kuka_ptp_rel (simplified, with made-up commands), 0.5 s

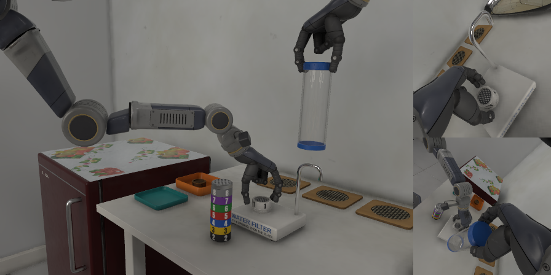R joints -9 101 91 43 -64 -116 -113, 593 -218 399, -1 0 -100, 2 100 0, 52, tips 16 13 124, 24 79 125, 7 80 126, -10 43 56, -22 42 51. L joints -23 39 -12 49 5 -50 9, 591 -87 69, -2 -4 -100, -91 43 0, 61, tips 15 -9 124, 24 -84 126, 6 -85 125, -10 -41 62, -22 -40 58. Torso joints 656. Base. Camera -76 -592 388, 67 72 -19, 73 -68 1

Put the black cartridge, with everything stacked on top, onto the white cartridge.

R: PTP_REL {A1 0.02, A2 -0.01, A3 0.01, A4 -0.06, A5 0.01, A6 0.02, A7 0.04}
R: GRIP(36.6)
L: PTP_REL {A1 1.37, A2 -8.52, A3 3.98, A4 14.56, A5 -0.31, A6 -3.20, A7 10.38}
L: GRIP(63.3)
L: SET_index({index_x -0.5, index_y -2.1, index_z 0.0})
L: SET_middle({middle_x 0.0, middle_y -1.3, middle_z 0.0})
L: SET_ring({ring_x 0.0, ring_y -0.1, ring_z 2.3})
L: SET_little({little_x -0.4, little_y 0.2, little_z 1.4})
